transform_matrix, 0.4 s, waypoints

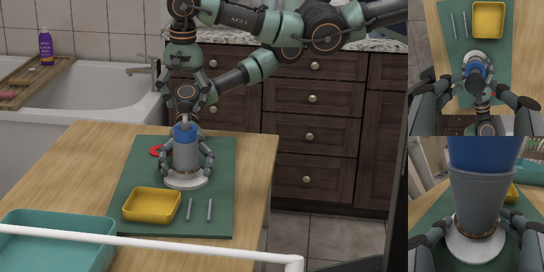R 656 47 34, 31 86 -41, 95 -29 10, 84, tips 0 -51 145, 12 49 147, -12 50 146. L 658 49 210, 0 0 -100, 84 -54 0, 47, tips 0 33 145, 12 -32 146, -12 -31 146. Base. Camera 1071 1344 757, -30 -85 -42, -94 34 0
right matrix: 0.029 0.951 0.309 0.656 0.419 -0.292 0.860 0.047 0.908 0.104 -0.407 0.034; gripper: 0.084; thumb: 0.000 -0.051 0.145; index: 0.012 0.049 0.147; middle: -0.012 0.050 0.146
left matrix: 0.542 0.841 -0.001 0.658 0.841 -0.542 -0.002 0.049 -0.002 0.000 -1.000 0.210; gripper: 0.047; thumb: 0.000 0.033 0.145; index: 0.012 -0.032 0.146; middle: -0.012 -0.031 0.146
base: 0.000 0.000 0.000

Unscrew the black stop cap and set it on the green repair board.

right matrix: 0.031 0.950 0.312 0.654 0.431 -0.294 0.853 0.045 0.902 0.108 -0.418 0.024; gripper: 0.069; thumb: 0.000 -0.046 0.146; index: 0.012 0.050 0.147; middle: -0.012 0.043 0.147
left matrix: 0.994 0.112 -0.003 0.658 0.112 -0.994 0.000 0.048 -0.003 -0.001 -1.000 0.211; gripper: 0.048; index: 0.012 -0.033 0.146; middle: -0.012 -0.032 0.146
